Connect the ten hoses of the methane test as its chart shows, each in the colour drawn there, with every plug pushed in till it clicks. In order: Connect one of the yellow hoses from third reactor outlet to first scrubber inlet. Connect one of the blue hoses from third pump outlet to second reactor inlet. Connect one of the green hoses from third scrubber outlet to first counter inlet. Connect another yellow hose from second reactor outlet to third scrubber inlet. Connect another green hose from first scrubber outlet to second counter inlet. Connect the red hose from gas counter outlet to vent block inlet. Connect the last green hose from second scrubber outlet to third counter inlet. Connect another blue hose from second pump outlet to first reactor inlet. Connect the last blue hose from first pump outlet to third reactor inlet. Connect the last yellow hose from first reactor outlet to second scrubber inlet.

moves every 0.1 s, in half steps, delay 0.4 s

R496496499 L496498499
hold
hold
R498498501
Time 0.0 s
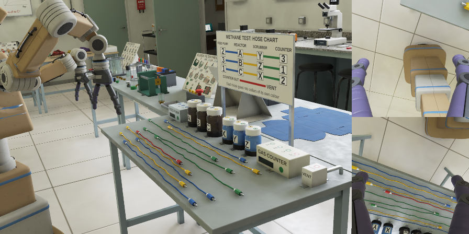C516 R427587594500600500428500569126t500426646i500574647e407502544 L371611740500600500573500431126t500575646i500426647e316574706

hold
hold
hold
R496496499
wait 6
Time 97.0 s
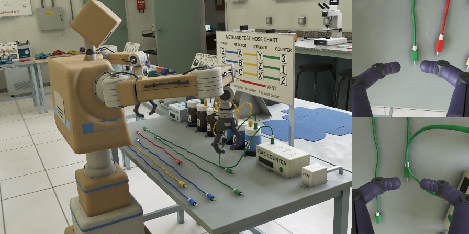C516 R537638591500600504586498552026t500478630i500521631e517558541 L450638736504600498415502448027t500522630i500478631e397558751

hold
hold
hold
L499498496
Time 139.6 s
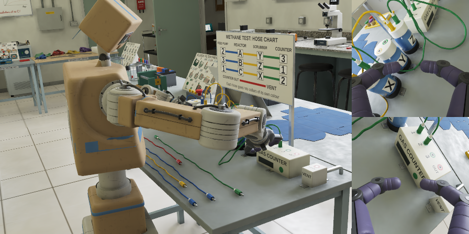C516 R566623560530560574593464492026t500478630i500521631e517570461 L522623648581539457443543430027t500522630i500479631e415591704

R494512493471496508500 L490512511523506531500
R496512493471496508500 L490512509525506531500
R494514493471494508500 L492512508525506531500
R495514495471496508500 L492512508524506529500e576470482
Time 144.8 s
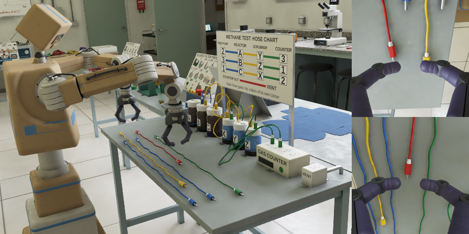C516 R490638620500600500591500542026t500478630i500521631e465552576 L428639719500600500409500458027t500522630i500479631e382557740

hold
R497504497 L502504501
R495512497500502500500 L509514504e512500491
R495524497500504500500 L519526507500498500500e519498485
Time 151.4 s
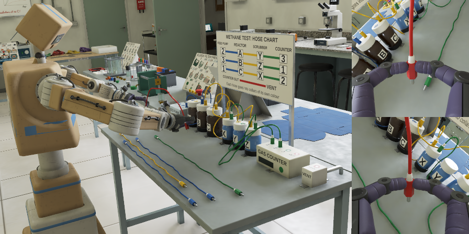C516 R502618629548534581586461466007t500487630i500511631e455577519 L455618703588534467455539420008t500514630i500490630e346579756

R518480499525528502500 L525480460479474485500
R518478499527528501500 L525480460479472485500
R518480499527528501500 L526478460479472485500
R518480499525528502500 L526478460479472485500
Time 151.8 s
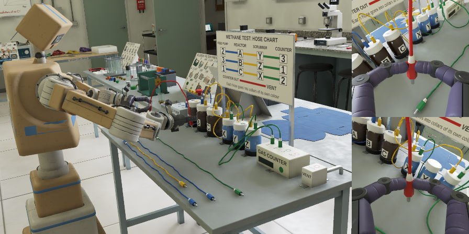C516 R507614629564520575577472442007t500487630i500511631e455582521 L461614694596520481475528407008t500514630i500490630e354589751

R517480502523528502500 L523480461479474485500e555560403
R515482502521524501500 L520484468484478486500t500483487i500524483
R511484501516518500500 L516486475489482489500
R504490501510512499500 L510488483492486494500
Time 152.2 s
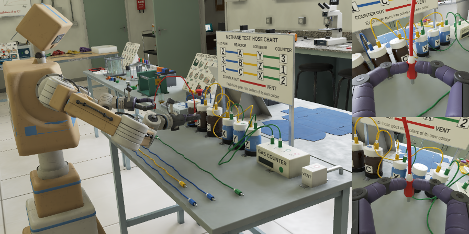C516 R512610628578508563563486424007t500487630i500511631e455591527 L468610687600508498497514401008t500514630i500490630e364604738

R501492502506508498500 L503490489495492497500
hold
hold
hold
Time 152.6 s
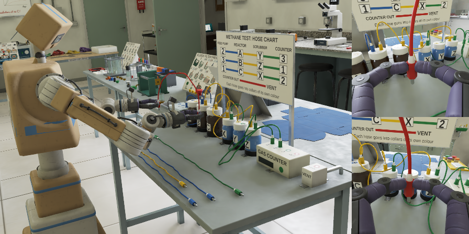C516 R515607627586501551551499414007t500487630i500511631e455598536 L472607681599501512512501401008t500514630i500490630e374615719

hold
L496498501499500498500
R497496503
R497494503
R497494503
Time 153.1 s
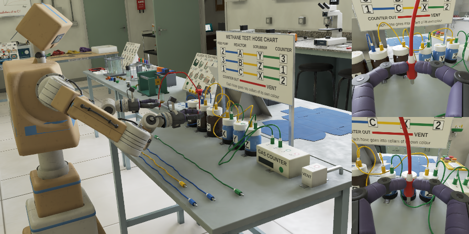C516 R516607628588500548548500412007t500487630i500511631e455600539 L472606680599501514514500401008t500514630i500490630e375616715

hold
hold
hold
B501498500
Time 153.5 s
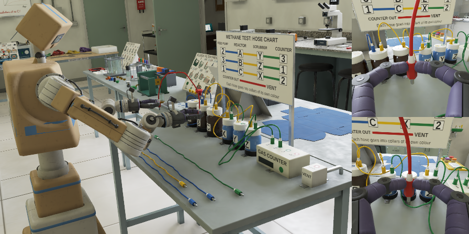C516 R516606628588500548548500412007t500487630i500511631e455600539 L472606680599500514514500401008t500514630i500490630e375616715

B504492498
B509483496
B515474494
B519466492
L501496496 B523459490
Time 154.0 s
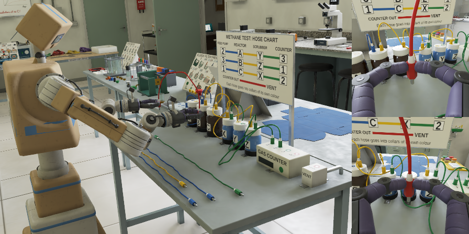C516 R516606628588500548548500412007t500487630i500511631e455600539 L472606680599500514514500401008t500514630i500490630e376616715

B527452488
B529448487
B530445486
B532442486
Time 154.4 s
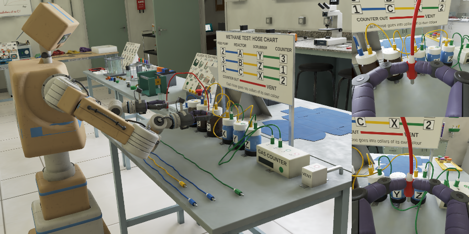C516 R526606618588500547547500412007t500487630i500511631e464600530 L484607671599500513513500401008t500514630i500490630e387616707

B532441486
B531443486
B531445486
B528450488
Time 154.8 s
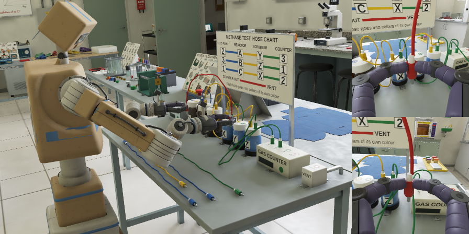C516 R547606596590500543543500410007t500487630i500511631e481600511 L506606651600500509509500400008t500514630i500490630e412616691

B525454489
B521461490
B517469492
B513477495
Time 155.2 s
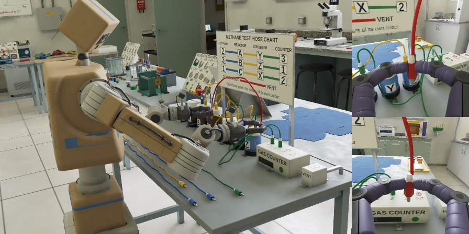C516 R569606571592500539539500408007t500487630i500511631e500600489 L531606627600500504504500400008t500514630i500490630e438616672

B508486497
hold
hold
hold
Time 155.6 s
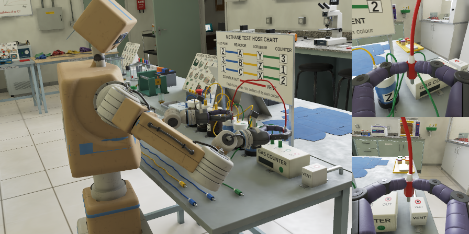C516 R584606553593500537537500407007t500487630i500511631e512600473 L547606610600500501501500400008t500514630i500490630e455616658

hold
hold
hold
hold
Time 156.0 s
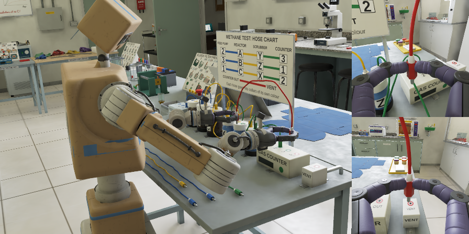C516 R586606549593500536536500407007t500487630i500511631e514600470 L550606607600500501501500400008t500514630i500490630e459616655

Li500524484
hold
R501502502
R505514503
R514534505
